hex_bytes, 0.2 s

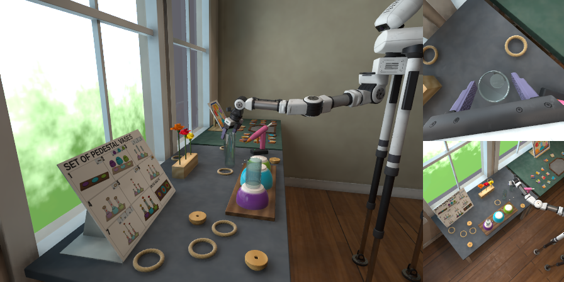R 97 350 1437, -29 90 32, 73 0 68, 76. Base. Camera 1255, 0 26 97, 100 0 0

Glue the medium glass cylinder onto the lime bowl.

7D67FB8588008008004E9800800800
